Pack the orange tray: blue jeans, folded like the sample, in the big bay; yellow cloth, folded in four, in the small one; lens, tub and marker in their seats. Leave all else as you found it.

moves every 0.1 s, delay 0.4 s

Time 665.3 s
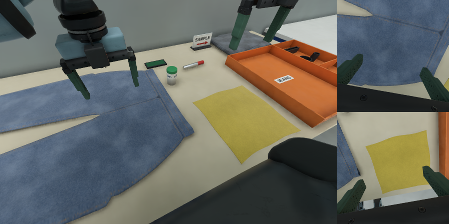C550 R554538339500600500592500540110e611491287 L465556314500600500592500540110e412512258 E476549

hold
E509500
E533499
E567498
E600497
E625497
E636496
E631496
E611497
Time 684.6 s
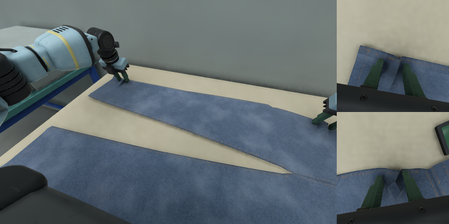C547 R638595322512597522586500449035e621519237 L444594394509596526595500467035e405540311 E518546

R498504502499500500493 L503505500500500500492
R498504502 L503505500
R498504502500500500494 L502505500499500501494
R498504502 L503505500
R498504502500500500494e502505500 L503505500499500500495
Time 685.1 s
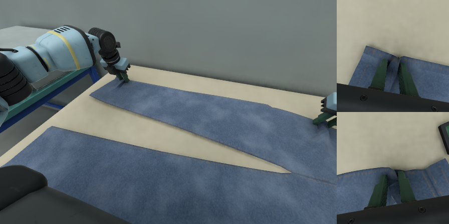C547 R637595323512597522586500449016e621518238 L445594394509596526595500467016e405540311 E518546

R498504502500500500494e502506502 L503505499500500500495
R498505501e502505500 L503505500
hold
R499505501499500501500 L502505500
L501505500499500500490
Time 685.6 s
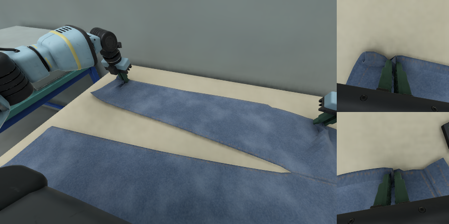C547 R636595323513597522586500450008e621519238 L447594393509596526595500468005e405540311 E518546

R500504501 L501504500
R499499499 L501499499
R499494498e503500495 L500494497
R499489497 L499489496
R499488496 L499486496
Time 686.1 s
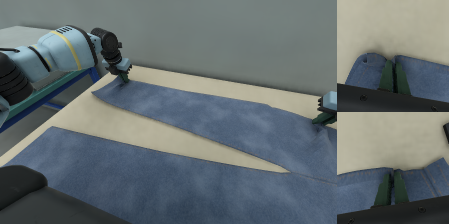C547 R635595324512597522586500450008e621520238 L447594393509596526595500468004e406540311 E518546

R499486496 L499486496e496489497
R499488496 L499487497e498491499
R500492497500500500490 L500491498
R500498499
L500499501
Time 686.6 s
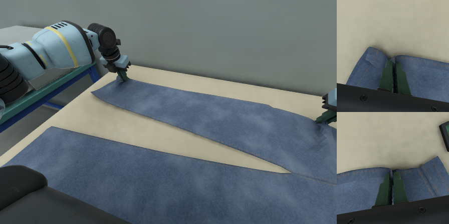C547 R634590322512597521586501450005e622518235 L446590391509596526595500468004e403537310 E518546

hold
hold
hold
hold
R499490495 L498491494
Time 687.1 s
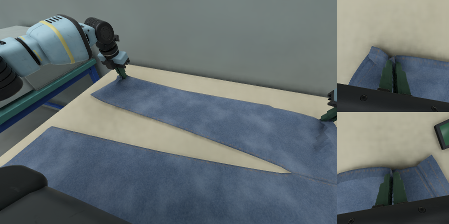C547 R634587321512597521586501450005e622517234 L446587390509596526595500468004e403536309 E518546

R497480491 L496481488
R497475488 L494475485
R497476488 L494476486
R497477489 L495477487
R497477488 L495477487
R497478486502499498500 L494480484502500500500
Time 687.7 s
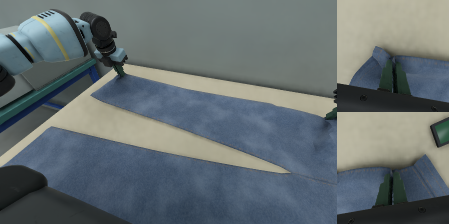C547 R633580318512597522586501450005e623513231 L445580387509596526595500467004e399533307 E518546

R496480484504497497500 L493482482504500499500e479492486
R495481483505496497500 L493484481504500499500
R495481482505495498500 L493484481504500499500
R495481483505495498500 L493484481504500498500
R495481483505495497500 L493484481504500498500
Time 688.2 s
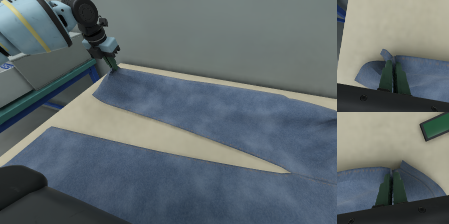C547 R631568311513596525587501452005e625508221 L442569378510595529595500467004e391529302 E518546

R496481483505496497500 L493484481504500499500
R496482484504496497500 L493485482504500499500
R497489490502497498500 L496490488
R499495496
R501499500500500500500
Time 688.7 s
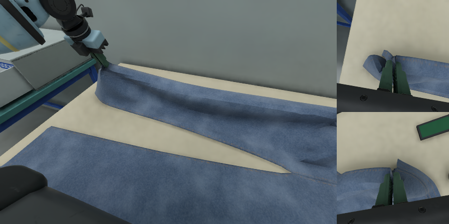C547 R628558302515592536591501459005e629507206 L439560368513592536595500467004e380528294 E518546

hold
hold
hold
hold
hold
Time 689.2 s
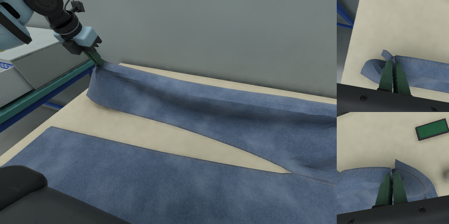C547 R627555300515591538592500462005e630507202 L438558365513592538595500467004e378528292 E518546

hold
hold
hold
hold
hold
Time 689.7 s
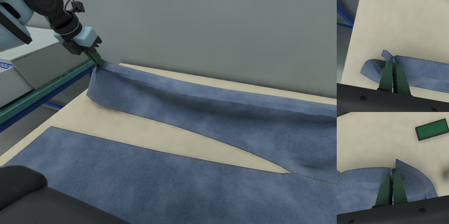C547 R627555300515591538592501462005e630507203 L438558365513592538595500467004e378528292 E518546

hold
hold
hold
hold
hold
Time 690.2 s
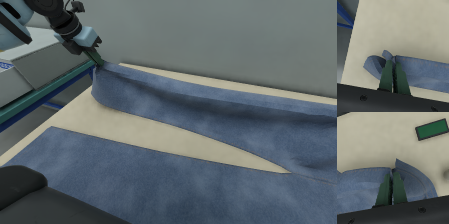C547 R627555300515591538592501462005e630507203 L438558365513592538595500467004e378528292 E518546

hold
hold
hold
hold
hold
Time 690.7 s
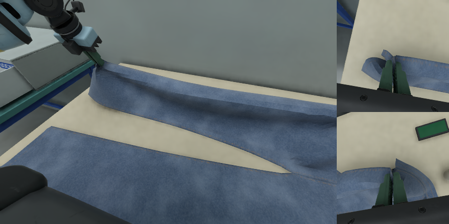C547 R627555300515591538592501462005e630507203 L438558365513592538595500467004e378528292 E518546

hold
hold
hold
hold
hold
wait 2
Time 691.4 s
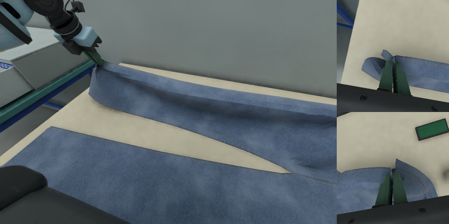C547 R627555300515591538592500462005e630507203 L438558365513592538595500467004e378528292 E518546

hold
hold
hold
hold
hold
hold
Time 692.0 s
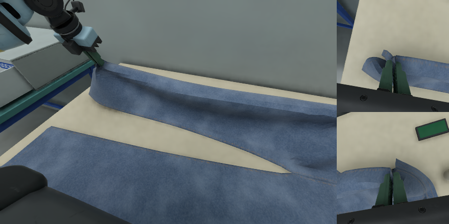C547 R627555300515591538592501462005e630507203 L438558365513592538595500467004e378528292 E518546

hold
hold
hold
hold
B496500500
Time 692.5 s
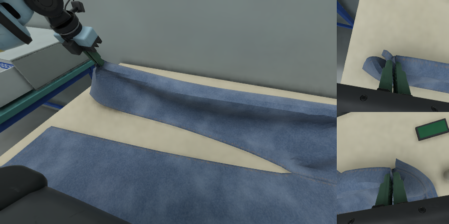C547 R627555300515591538592501462005e630507203 L438558365513592538595500467004e378528292 E518546

B486500500
B473500500
B460500500
B449500500
B442500500
B438500500
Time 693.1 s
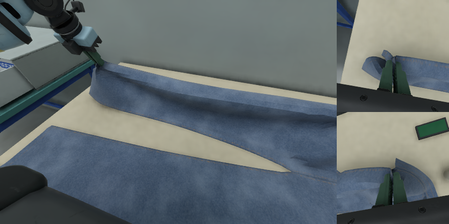C547 R627556300515591538592500462005e629507200 L438558365513592537595500467004e377528289 E518546

B438500500
B440500501
B446500501
B456500500
B468500500
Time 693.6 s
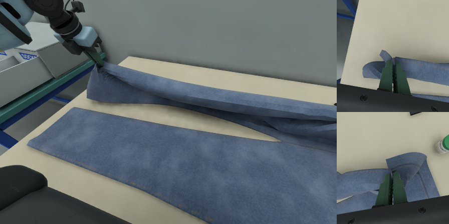C547 R627555300515591538592500462005e629507199 L438558365513592538595500467004e377528289 E518546

B481500500
hold
hold
hold
hold
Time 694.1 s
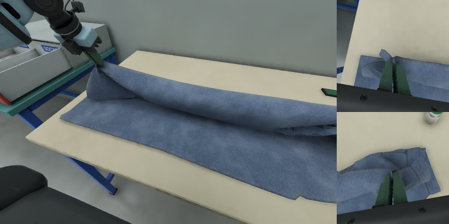C547 R627555300515591538592501462005e630508203 L438557365514591538594500467004e378529292 E518546

hold
hold
hold
R500500500 L500500500
hold
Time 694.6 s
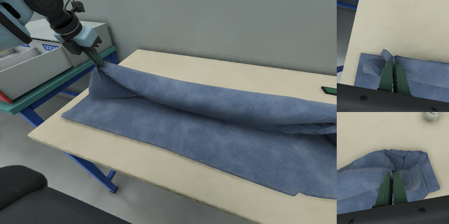C547 R627555300515591538592500462005e630507203 L438558365513592538595500467004e378528292 E518546

E486502
E462505
E438507
E430508
E445506
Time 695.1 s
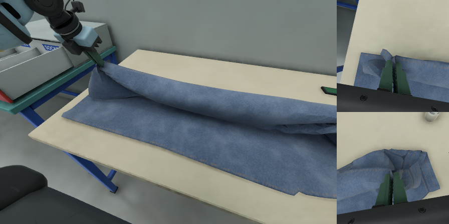C547 R627555300515591538592500462005e630507203 L438558365513592538595500468004e378528292 E518546

hold
hold
hold
hold
hold
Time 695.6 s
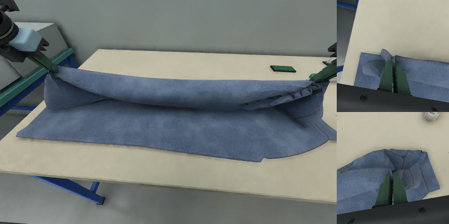C549 R601555333504591541599500490005e632507241 L402557342502592540600500496004e365528255 E501548

hold
hold
hold
hold
hold
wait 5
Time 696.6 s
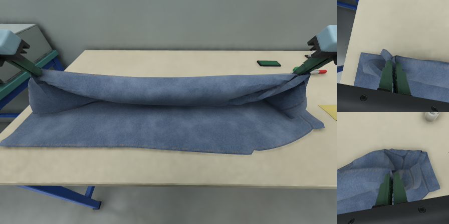C549 R599555336503591541600500492005e631507245 L399557340501592540600500498004e364528251 E500548

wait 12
R501500499507499500500 L499501501507500500500
R501501497513498499500 L499501501514500500500
R502501495516498499500 L498501500517500500500
R501500496517498499500 L498500500517499500500
R501501496517498499500 L499501501517499500500
R501501496516498499500 L499500501517500500500
R501501496516498499500 L499500500517500500500
R501500495516498499500 L498500499517500500500
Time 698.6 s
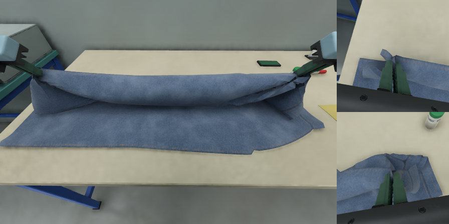C549 R599555335502582557600501495005e638514236 L398558340501582557600500498004e360532243 E500548

R501503492514499499500 L499503495514500500500
R501505490511500499500 L499505490511499500500
R501506489510500499500 L499507488510499500500
R501506488510500500500 L499507488510500500500
R502506488510500500500 L499507488510500500500
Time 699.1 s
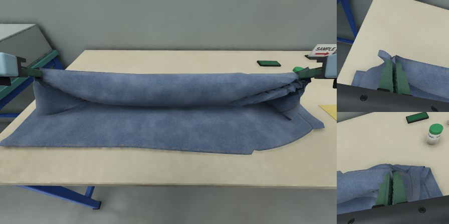C549 R599555333501562578600501499005e644528226 L398558340501562578600500498004e356538232 E500548

R502506488510500500500 L499507488510500500500
R501506488509501499500 L498507488510500500500
R501505488509501499500 L498507489509499500500
R501503493 L499504493
R502502497 L500501497
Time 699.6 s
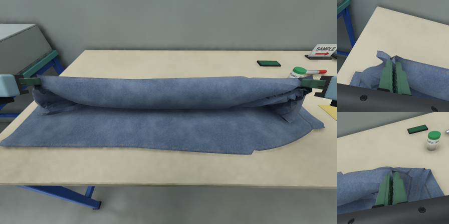C549 R599558327500547588600500499005e646545217 L398562334501547588600500499004e354541220 E500548

hold
hold
hold
hold
hold
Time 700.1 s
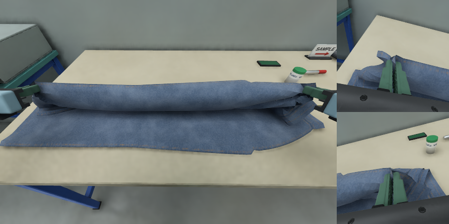C549 R599560323501538593600500499005e645553212 L398564330501538593600500499004e353542216 E500548

hold
R501499500 L498499500
R502494500e499500500 L498494500501500501500e500494498
R502485500501500500500e498498500 L498485499e500485498
R502477500e498493501 L499477499e500477499
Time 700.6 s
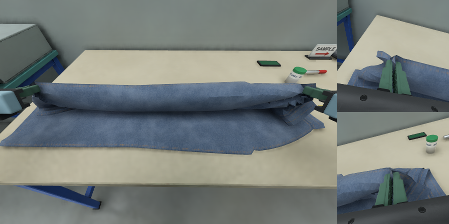C549 R599560323501538593600500499005e645553212 L398564330501538593600500499004e353542216 E500548

R502475499e498491503 L499474500e500474500
R502474500e497491504 L498474500e500474500
R501478500e497494504 L498478500e500475500
R501486500e496500504 L499485500e500480501
Re495508503 L499495501e500490501
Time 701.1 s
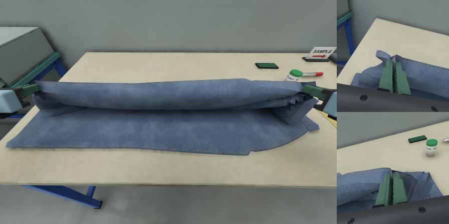C549 R599560324500537593600500499005e645557215 L398563332502537593600500498004e353540217 E500548

R502501500499501499500e497509503 L499501501e500497501
R502500500 L499500500500499500500
R502499500500501500500
hold
hold
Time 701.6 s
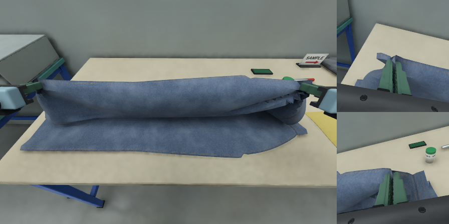C549 R599561327500537593600500500005e643566218 L398564334502537593600500498004e353541220 E500548

R502499505 L499499513
R502498510 L499498526
R502499513 L498499532
R502499512 L498498531
R502498511 L498498531
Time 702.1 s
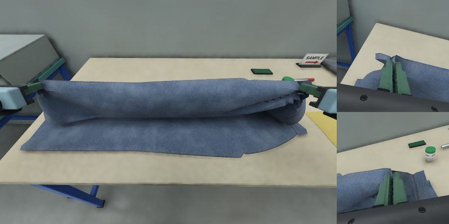C549 R599561327501538593600501499005e643566219 L398564335501538593600500499004e353542221 E500548

R503498511 L498498531
R504499512 L498498531
R503499511e499500509 L498498529
R502499507501501499500e500499505 L497498518
L497499507
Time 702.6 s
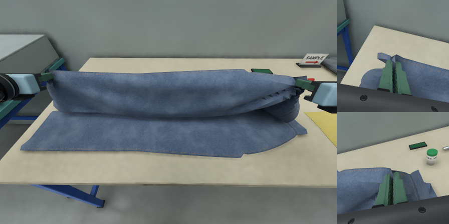C549 R599560333501538593600500499005e644559224 L398564351502538593600500498004e357554237 E500548

hold
hold
L497499500
hold
hold
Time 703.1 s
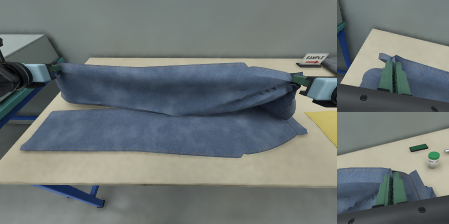C549 R599560337501537593600500499005e644559226 L398564361502538593600500498004e360558244 E500548

hold
hold
hold
hold
hold
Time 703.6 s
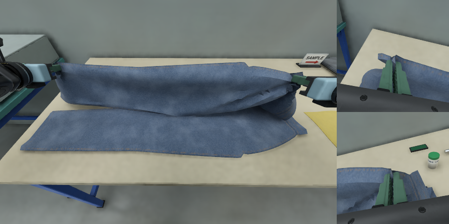C549 R599560337501537593600500499005e644559226 L398564361502538593600500498004e360558243 E500548

hold
hold
hold
hold
hold
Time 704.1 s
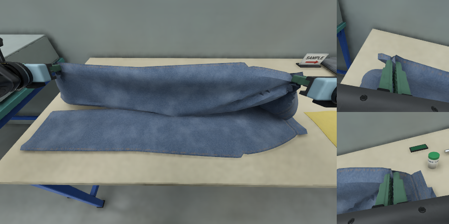C549 R599560337501537593600500499005e644559226 L398564361502538593600500498004e360558243 E500548

hold
hold
hold
hold
hold
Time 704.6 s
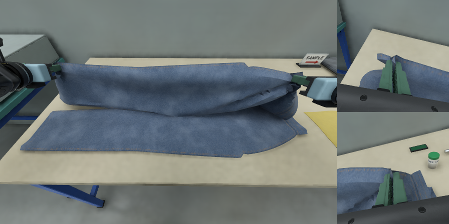C549 R599560337501537593600500499005e644559226 L398564361502538593600500498004e360558243 E500548

hold
hold
hold
hold
hold
hold
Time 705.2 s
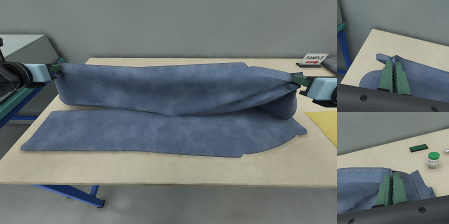C549 R599560337501537593600500499005e644559226 L398564361502538593600500498004e360558243 E500548

hold
R503498500 L497498500
R503492500e497507502 L497492500e503507501
R503485499e493512504 L497484500501499500500e508513503
R503482499e491511505 L497482500e512515504
R503487500e491510505 L497487500e513517505
R503496501e492513505 L497496500e513520505
R502501500e495510503 L497501501e509516504
L497500501500499501500
